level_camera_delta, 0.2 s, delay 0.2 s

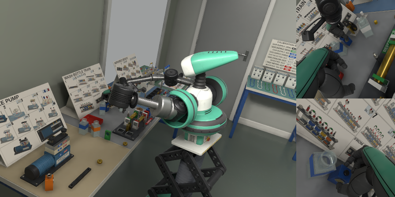R -166 824 1588, 0 100 1, -89 -1 46, 26, tips 15 18 124, 15 75 125, 6 43 74, -10 40 66, -21 39 59. L -49 748 1399, -1 100 0, 56 1 -83, 25, tips 15 -19 124, 15 -74 125, 6 -44 74, -10 -40 66, -21 -39 59. Base. Camera 882, 7 42 91, 99 -17 0

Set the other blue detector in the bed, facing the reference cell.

R500499501500500500491t500505500i500494500m500500500r500500499l500500500 L500500500500500500499t500500500i500500500m500500500r500500500l500500499 B500500500
